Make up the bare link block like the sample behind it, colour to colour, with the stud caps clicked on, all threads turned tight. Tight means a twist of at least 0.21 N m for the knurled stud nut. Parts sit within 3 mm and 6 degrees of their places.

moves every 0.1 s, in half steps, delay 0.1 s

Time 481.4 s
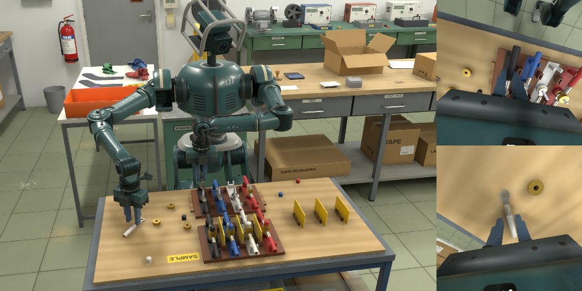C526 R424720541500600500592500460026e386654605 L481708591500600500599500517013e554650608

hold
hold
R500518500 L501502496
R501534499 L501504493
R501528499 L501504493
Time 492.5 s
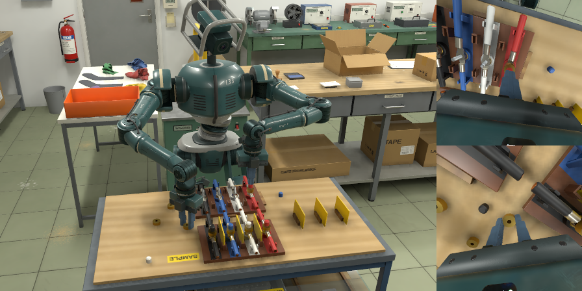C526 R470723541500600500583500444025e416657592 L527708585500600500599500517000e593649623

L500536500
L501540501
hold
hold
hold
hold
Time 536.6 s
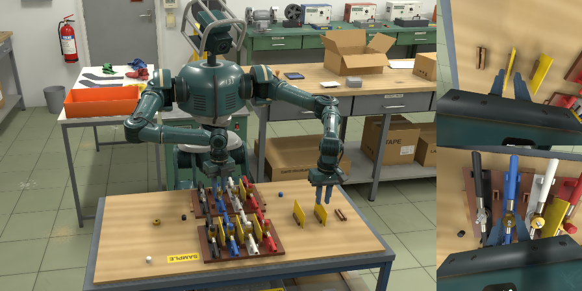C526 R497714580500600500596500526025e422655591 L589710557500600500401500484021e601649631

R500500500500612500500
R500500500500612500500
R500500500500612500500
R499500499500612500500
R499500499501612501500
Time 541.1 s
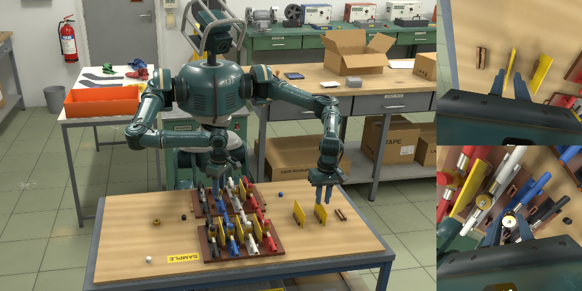C526 R497714580500600501463500407033e423662592 L589710557500600500401500484021e601649631

R501500501501380499500
R500500500500380500500
R500500500500380500500
R500500500500382500500
R500498500501380499500
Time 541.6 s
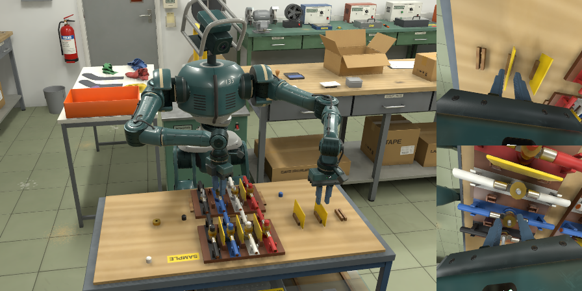C526 R497714580500600500576500435033e423657591 L589710557500600500401500484021e601649631

R500500500501380499500
R500500500500380500500
R500500500500380500500
R500500500500380500500
R500500500500388500484
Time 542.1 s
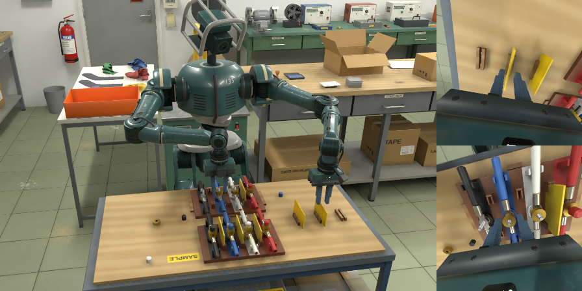C526 R497714580500600500595500530033e423655591 L589710557500600500401500484021e601649631

R500498500500430500500
hold
R500500500
R500500500500508500500
R500500500500550500500
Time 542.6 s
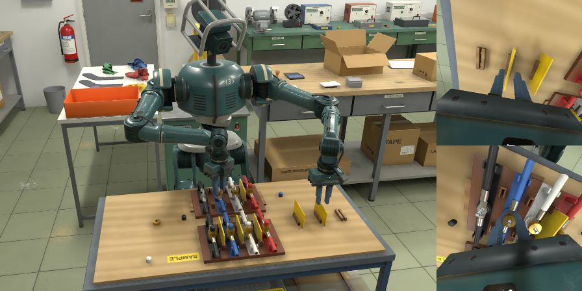C526 R497713580500600500576500565025e423654590 L589710557500600500401500484021e601649631

R500500500500596500500
R500500500500616500500
R500500500500620500500
R500500500500620500500
R500500500500620500500
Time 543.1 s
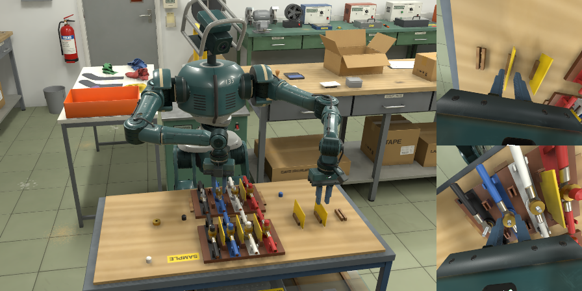C526 R497714580500600500595500470025e422656591 L589710557500600500401500484021e601649631

R499500499500620500500
R499500499500620500500
R500500500500620503500
R500500500500620503500
R500500500500620500500
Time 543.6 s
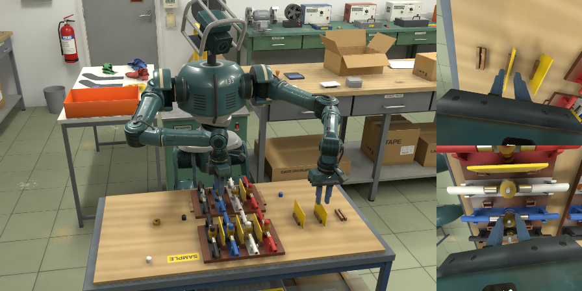C526 R497714580500600500525500403025e423659591 L589710557500600500401500484021e601649631

R500500500500620500500
R500500500500620500500
R499500501500620500500
R499500501500620500500
R499500501501620501500
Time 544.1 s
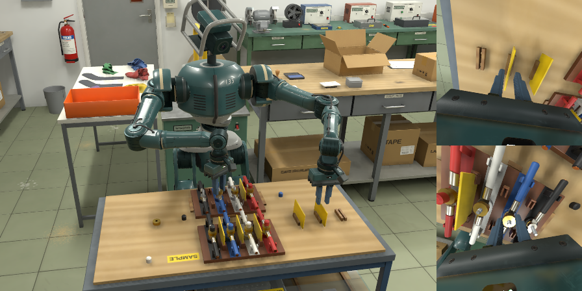C526 R497714580501600500424501435025e423663592 L589710557500600500401500484021e601649631

R500500500501620501500
R500500500500620503500
R500500500499620501500
R500500500500620500500
R500500500500620500500e506528508
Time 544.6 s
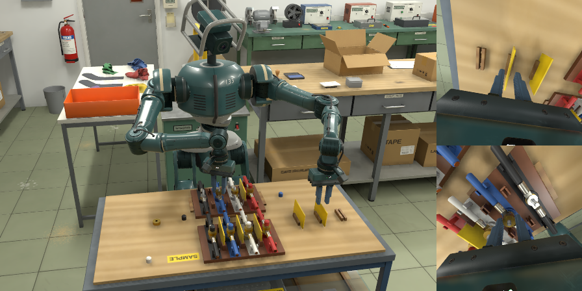C526 R497714580500600500409500541025e423667593 L589710557500600500401500484021e601649631

R500500500500620500500
R500500500500620500500
R500500500500612500500
R500500500500572500500
hold
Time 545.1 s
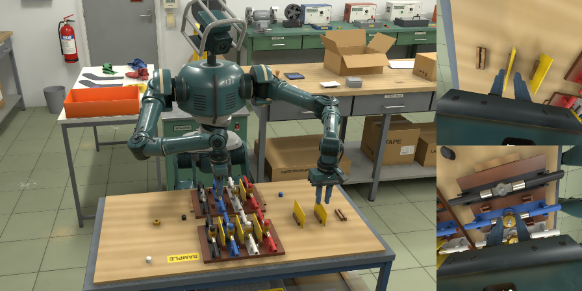C526 R497714580501600500491500600025e424674596 L589710557500600500401500484021e601649631

hold
hold
R500500500501500501510
R500500500500500500508
R500500500500500500500
hold
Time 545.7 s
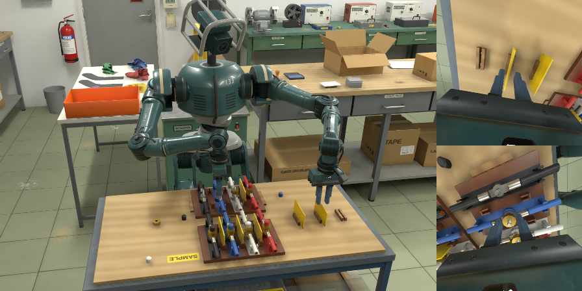C526 R497714580500600500495500600034e425675596 L589710557500600500401500484021e601649631

R501500501500474500500
R500500500500426500500
R500500500500392500500
R500500500500382500500
R500500500500380500500
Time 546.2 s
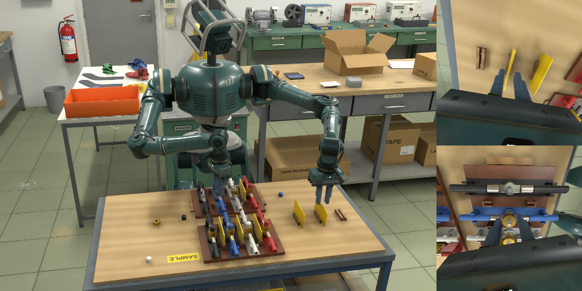C526 R497714580500600500450500587033e424672595 L589710557500600500401500484021e601649631

R500500500501380499500
R500500500501380499500
R499500499500380500500
R499500499500380500500
R500498500500380500500
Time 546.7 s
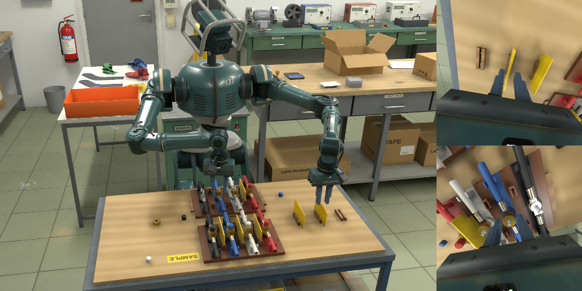C526 R497714580500600500400500492033e423666593 L589710557500600500401500484021e601649631

R500500500500380500500
R500500500501380499500
R500500500501380499500
R500498500499380499500
R500498500500380500500
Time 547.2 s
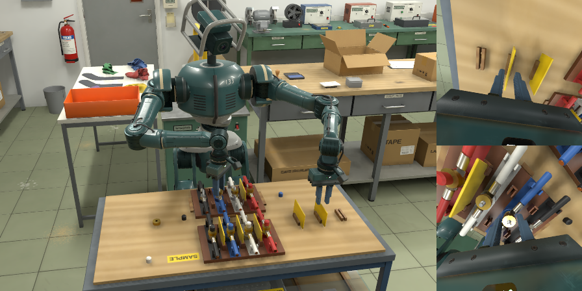C526 R497714580500600500463500407033e423661592 L589710557500600500401500484021e601649631

R500500500500380500500
R500500500501380499500
R500500500501380499500
R500500500500380500500
R500500500500380500500
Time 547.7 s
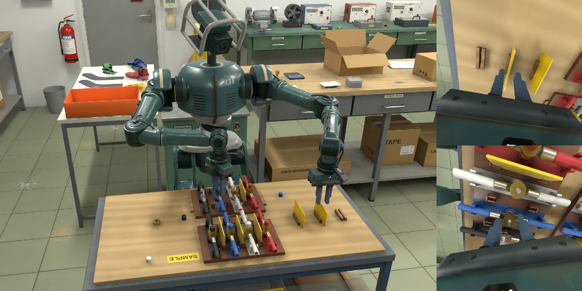C526 R497714580500600500568500427033e422658591 L589710557500600500401500484021e601649631

R500500500500380500500
R500500500500380500500
R500500500500380500500
R500500500501380499500
R500498500501408499484
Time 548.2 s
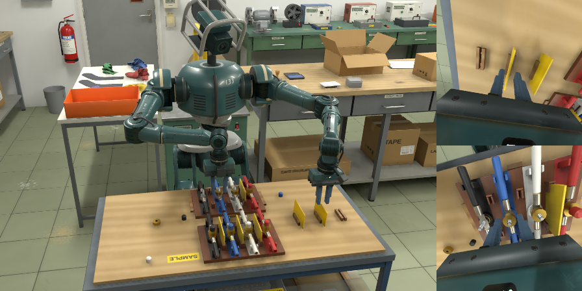C526 R497714580500600500595500530033e422655590 L589710557500600500401500484021e601649631

R500498500500456500500
R500500500
hold
R500500500500528500500
R500500500500574500500
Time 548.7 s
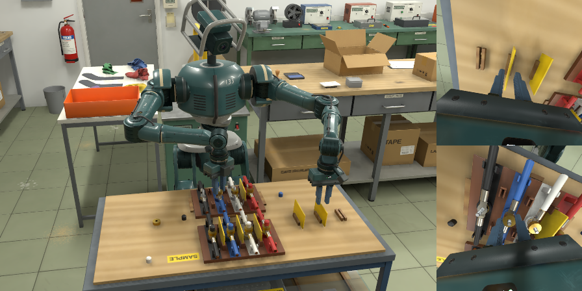C526 R497713580500600500576500565025e422654590 L589710557500600500401500484021e601649631

R500500500500608500500
R500500500499620501500
R500500500499620501500
R500500500500620500500
R499500499500620500500
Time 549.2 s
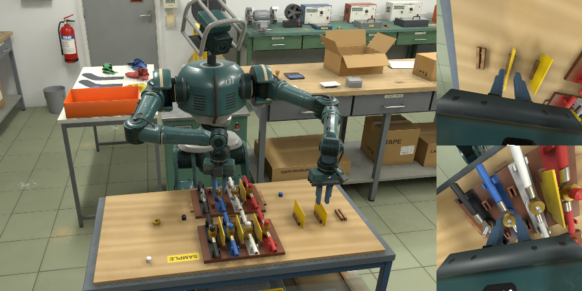C526 R497713580500600500598500480025e422656591 L589710557500600500401500484021e601649631

R499500499500620500500
R499502499500620500500
R500502500500620500500
R500502500500620500500
R500502500501620501500
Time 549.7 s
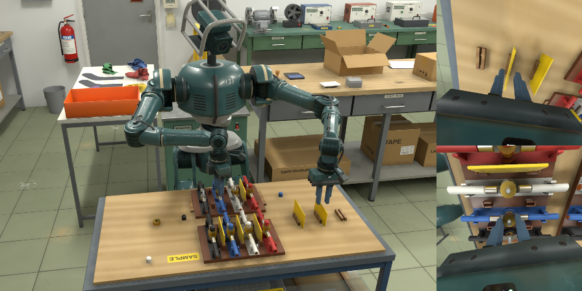C526 R497714580500600500525500403025e422659591 L589710557500600500401500484021e601649631

R499502501501620501500
R499502501500620500500
R499502501500620500500
R499502501501620501500
R499502501501620501500
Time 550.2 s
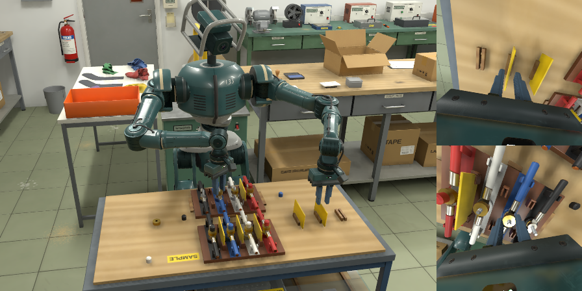C526 R497714580501600500424501435025e422663592 L589710557500600500401500484021e601649631

R500502500501620501500
R500502500500620503500
R500502500499620501500
R500500500500620500500
R500500500500620500500
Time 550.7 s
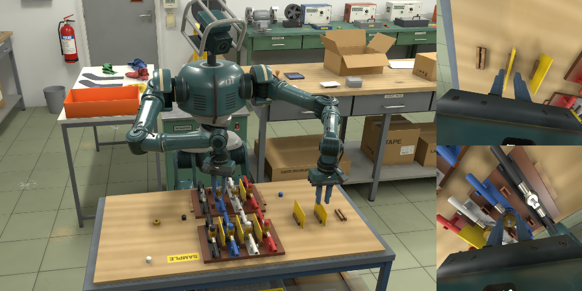C526 R497714580500600500409500541025e423668593 L589710557500600500401500484021e601649631

R500500500500620500500
R500500500500618500500
R500500500500592500500
R500500500500546500490
hold
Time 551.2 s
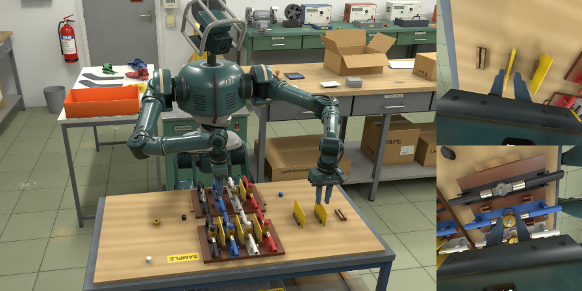C526 R497714580500600500490500599025e424673595 L589710557500600500401500484021e601649631

hold
hold
hold
R500500500500500500510 L499520501
R500500500500492500508 L496538501
R500500500500450500500 L496532501e497504497
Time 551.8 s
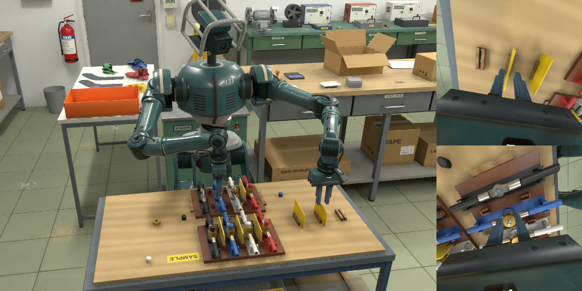C526 R497714580500600500495500600028e424673595 L589712557500600500401500484021e601650631

R500500500500406500500 L500514500500500500479e499498499
R500500500500386500500 L500502500
R500500500500380500500
R500500500500380500500
R500500500500380500500
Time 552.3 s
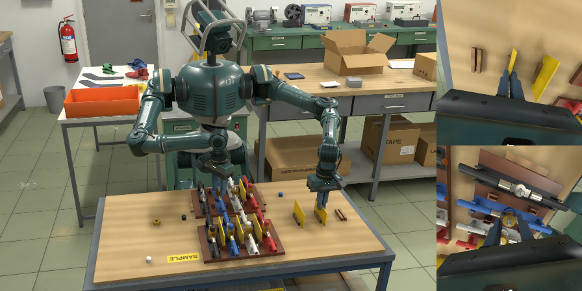C526 R497714580500600500425500566033e423669594 L588716557500600500401500484003e601651630

R500500500501380499500
R500500500500380500500
R500500500500380500500
R500498500500380500500
R500500500501380499500
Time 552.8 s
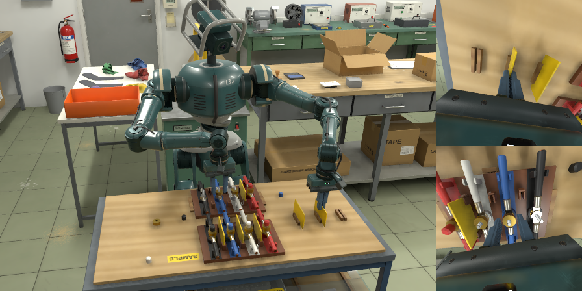C526 R497714580500600500413500450033e423663592 L588716557500600500401500484003e601651630

R500500500501382499500
R499500499500380500500
R500500500500388500484
R500500500500430500500
hold
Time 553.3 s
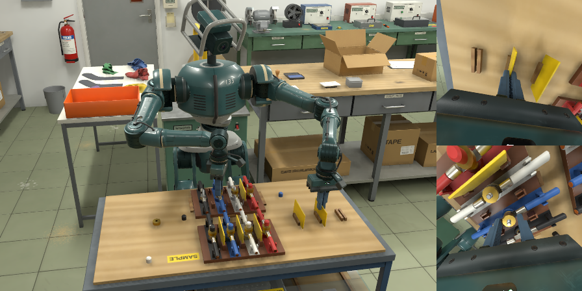C526 R497714580499600500493500400031e423660591 L588716557500600500401500484003e601651630

R500500500500496500500
R500500500500508500500
R500500500500548500500
R500500500500592500500
R500500500500614500500
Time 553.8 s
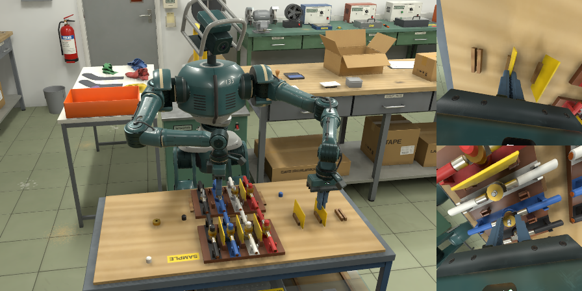C526 R497714580500600500490500400025e423660591 L588716557500600500401500484003e601651630

R500500500500616500500
R500500500500616500500
R500500500499616501500
R500500500499616501500
R500500500500616500500e503522506
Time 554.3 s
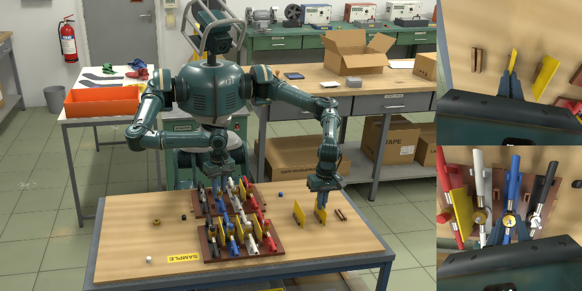C526 R497714580500600500408500461025e423664592 L588716557500600500401500484003e601651630

R500500500500618500500
R500500500500618500500 L500500500
R500500500500618500500
R500500500500616500500
R500500500501616501500
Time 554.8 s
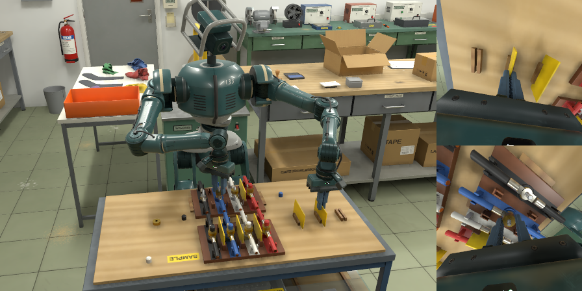C526 R497714580501600500431500572025e424670594 L588716557500600500401500484003e601651630

R500500500501608501500
R500500500500568500500
R500500500500526500500
hold
hold
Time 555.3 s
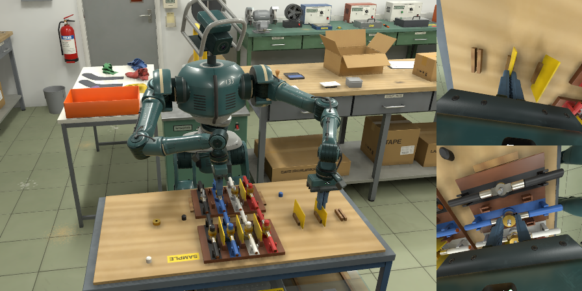C526 R497714580501600500486500599026e424673595 L588716557500600500401500484003e601651630

R500500500500502500510
R500500500500502500507
hold
hold
R500496500 L500496500
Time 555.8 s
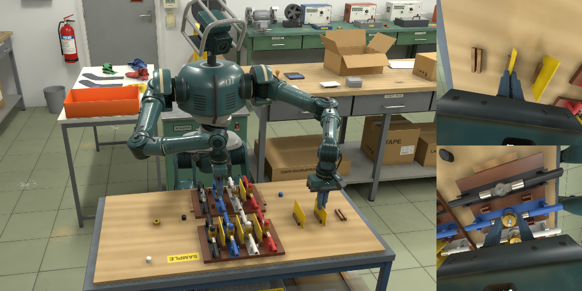C526 R497714580500600500487500599033e424673595 L588716557500600500401500484003e601651630

R497482500500498500500 L500478500
R493466496500490500507 L493452502
R474468483500464500500 L469428509
R452482470500434500500 L442416519
R434496458500410500500e435442495 L418422527
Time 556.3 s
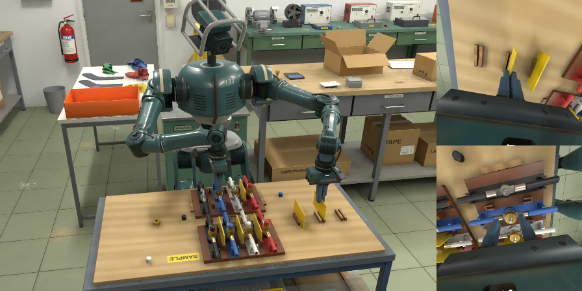C526 R494709579500600500475500597040e422670594 L585707558500600500401500483003e602647631

R424504454500398500500e429434498 L401440530
R420510450500392500500 L393460533e487478487
R422518452500390500500 L390474533e480484480
R422520452500390500500 L389480534e473490473
R422522452500390500500 L386484534e467490471
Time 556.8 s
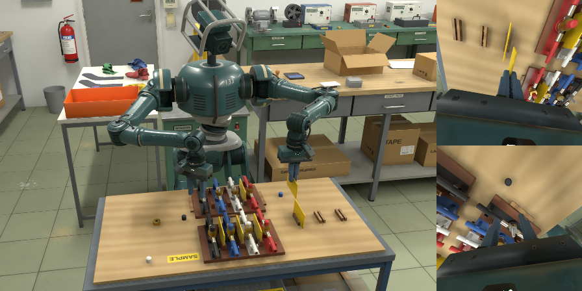C526 R473711565500600500404500528040e403658597 L556692566500600500401500483003e598640627

R423524453500392500500 L389488534e461490468
R424526454500394500500 L390492533e459494468
R426524453500394500500 L390494533e449492464
R426524453500394500500 L389502534501500501500
R434520458500406500500 L393512533
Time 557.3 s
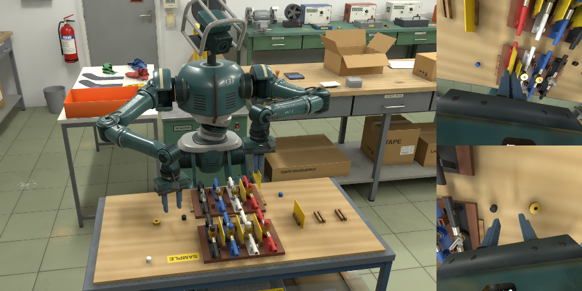C526 R454716553500600500418500442040e395658600 L529689575500600500401500483003e588638620

R452514470499430499500e489508509 L403522528
R470510482500458500500 L424538524
R487504493500480500500 L455556515
R499500499 L480560506
L494548503
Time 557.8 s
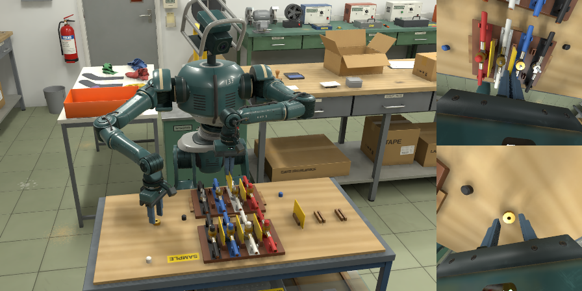C526 R442720546500600501461501408040e392659602 L506698581501600500401501483003e575642613

L497532500
hold
hold
hold
hold
R500512500 L500502500
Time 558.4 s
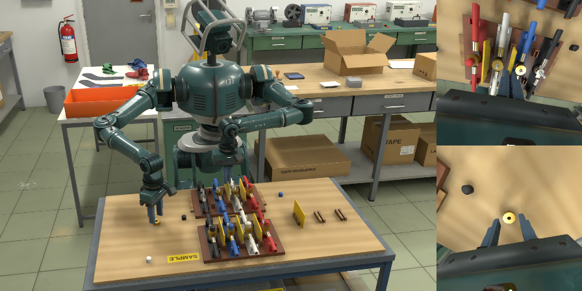C526 R442720546500600500461500408040e392659602 L505705582500600500401500483003e574646612

R500522500 L501504499
R501520501 L501516499
R501510501499500501477 L500528500
R500504500 L500534500
R500502500500500500500 L500532500
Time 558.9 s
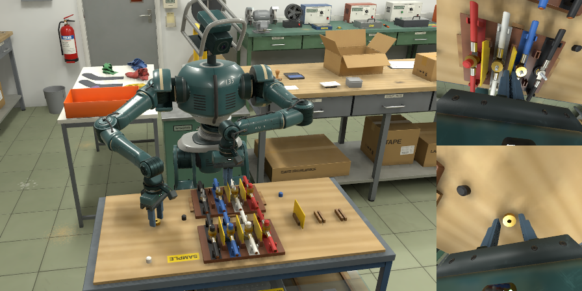C526 R442723547500600500461500408037e393660602 L506708581500600500401500483003e574648612

R500500500 L500518500
hold
hold
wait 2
L501508499500500500511
hold
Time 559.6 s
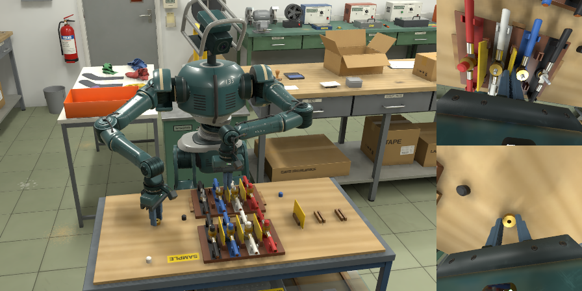C526 R442724547500600500461500408027e393660602 L505712581500600500401500483003e574649612

hold
hold
R503490503500490500500 L501484501
R511470508500472500500 L503460500e501474499
R526458519500446500500 L521446490e516462504
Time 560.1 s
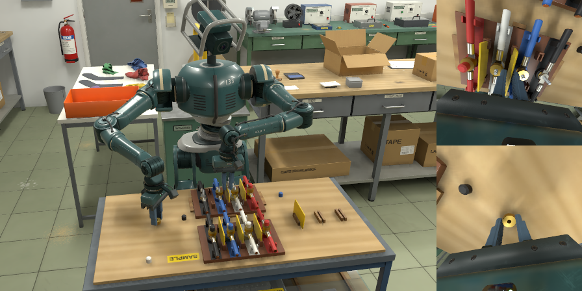C526 R443722547500600500467500406027e393660602 L506711581500600500401500483014e574650613

R540458531501414499500 L553444477e537468514
R546464536501396499500 L587460462500498500507e551482525
R549472536500390500500 L610482450e561494532
R549476539501388501500 L620500446500498500500e557502530
R549478539501388501500 L622508446e550504529
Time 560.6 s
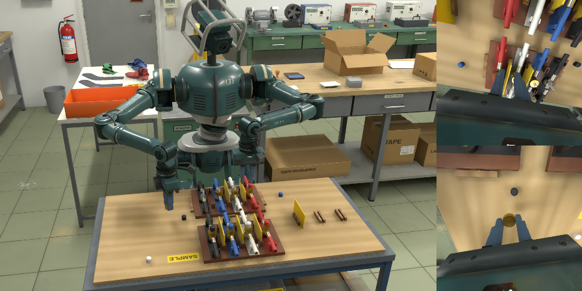C526 R455712557500600500559500419027e394655600 L529700571500600500402500482021e587643619

R550478538501388499500 L622512446500498500500e540504525
R549476536501390499500 L621514445499496499500e530504521
R547476538501390499500 L615520448
R549478539501388499500 L608530452499498499500
R549480539500388500500 L586534461
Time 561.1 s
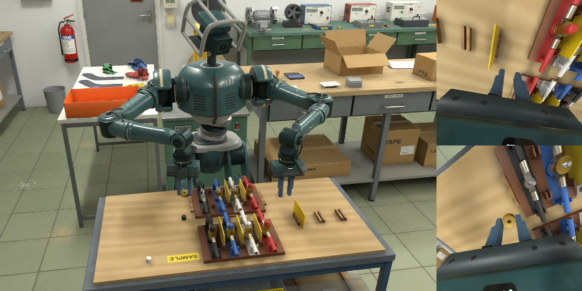C526 R467706566500600500600500501027e398653598 L558705558499600500402499480021e594645624

R549480536500388500500 L556530474
R546484536500390500500 L527520487
R547490538501392499500 L510508496
R537504531501412499500
R521522518500448500500 L500500500
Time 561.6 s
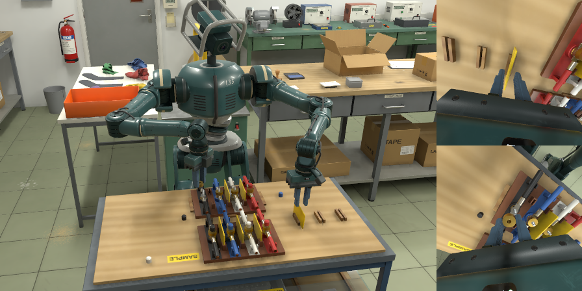C526 R480702576500600500552500586027e406651594 L569710553500600500402500480021e594648624

R510526507500476500500
hold
hold
hold
R500504500
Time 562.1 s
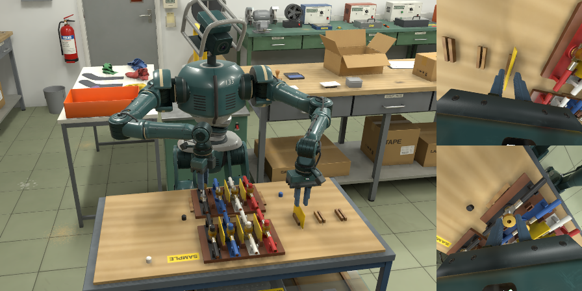C526 R482706578500600500536500593027e409653593 L569710553500600500402500480021e594648624

R500512500
R500532500
R500546500500508500500
R499532501500550500500
R500510500500594500500
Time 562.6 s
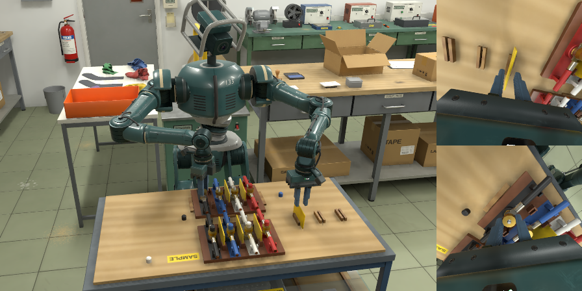C526 R482713578500600501543500590027e409656594 L569710553500600500402500480021e594648624

R500504500500616500500
R500504500500620500500
R500504500500620500500
R500504500500620500500e501506501
R500504500500622500500
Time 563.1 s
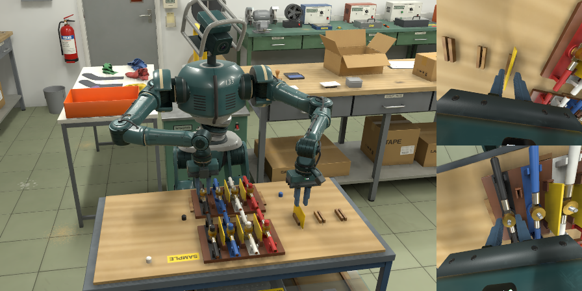C526 R482713578501600500600499494027e409659594 L569710553500600500402500480021e594648624

R500504500500620500500
R500504500500620500500
R500504500500620500500
R500504500500620500500
R500504500501620501500
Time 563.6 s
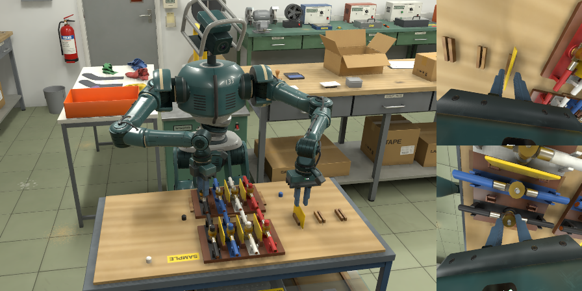C526 R482713578501600500548499412027e408661595 L569710553500600500402500480021e594648624

R500504500501620501500
R500504500500622500500
R500504500500622500500
R500504500500620500500
R500504500499620501500
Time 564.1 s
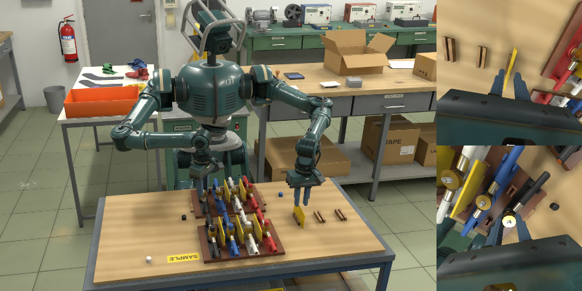C526 R482713578500600500442500419027e409665596 L569710553500600500402500480021e594648624

R500504500499622501500
R500502500500622500500
R500502500500620500500
R500502500501620501500
R500502500500622500500e504512504
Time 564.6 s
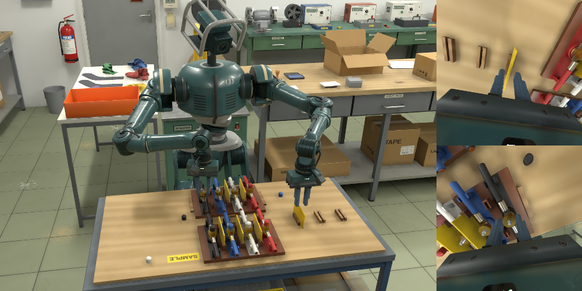C526 R482713578500600500401500517027e410670597 L569710553500600500402500480021e594648624

R500502500500622500500e500498500
R500502500500620500500
R500502500500620500500
R500502500500612500500
R500502500500570500500
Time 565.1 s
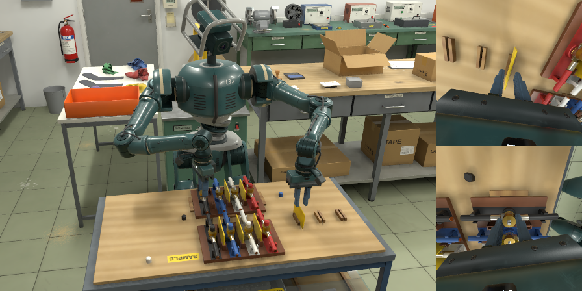C526 R482713578500600500481500598027e411674598 L569710553500600500402500480021e594648624

R500502500500526500500
hold
hold
R500502500500500500510
R500502500500500500506
hold
